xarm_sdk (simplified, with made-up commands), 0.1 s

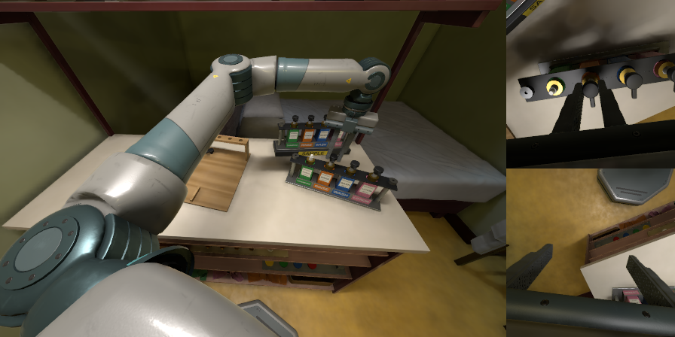R 438 -284 258, 0 0 -100, 0 100 0, 128. L 665 65 167, 0 0 -100, 16 -99 0, 26. Base. Head 34 44. Camera 123 44 554, 59 40 -70, 56 -83 0
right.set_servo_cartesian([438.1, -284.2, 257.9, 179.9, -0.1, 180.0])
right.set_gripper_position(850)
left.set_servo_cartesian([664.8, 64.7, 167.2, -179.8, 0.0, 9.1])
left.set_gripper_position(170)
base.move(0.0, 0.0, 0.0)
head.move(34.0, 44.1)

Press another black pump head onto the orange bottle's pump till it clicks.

right.set_servo_cartesian([438.5, -284.1, 257.7, 180.0, -0.1, 180.0])
left.set_servo_cartesian([664.9, 65.3, 158.3, -179.8, 0.1, 9.1])
left.set_gripper_position(0)
base.move(-0.1, 0.0, 0.0)
